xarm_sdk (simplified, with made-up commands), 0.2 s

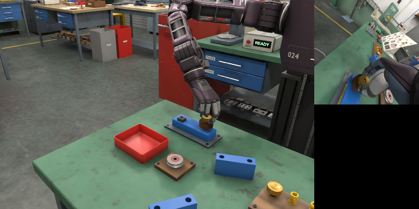R 418 -120 900, 0 0 -100, 11 99 0, 26, tips 12 18 105, 20 57 105, 5 57 106, -8 34 55, -18 32 50. Base. Camera 967 306 1284, -57 -69 -45, -77 64 -1
arm.set_servo_cartesian([418.5, -119.8, 900.4, 179.8, 0.1, 173.8])
arm.set_gripper_position(274)
arm.move_thumb(12.2, 18.4, 104.5)
arm.move_index(20.0, 57.0, 105.3)
arm.move_middle(5.1, 57.1, 105.6)
arm.move_ring(-8.4, 34.0, 55.4)
arm.move_little(-18.0, 32.4, 50.4)
base.move(0.0, 0.0, 0.0)

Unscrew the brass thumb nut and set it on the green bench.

arm.set_servo_cartesian([418.3, -120.4, 900.1, 179.9, 0.0, 173.9])
arm.set_gripper_position(94)
arm.move_thumb(14.2, 34.4, 100.5)
arm.move_index(19.0, 52.0, 103.3)
arm.move_middle(5.2, 51.1, 102.6)
arm.move_ring(-8.3, 34.0, 52.5)
arm.move_little(-17.0, 32.4, 48.3)
base.move(0.1, 0.0, 0.0)
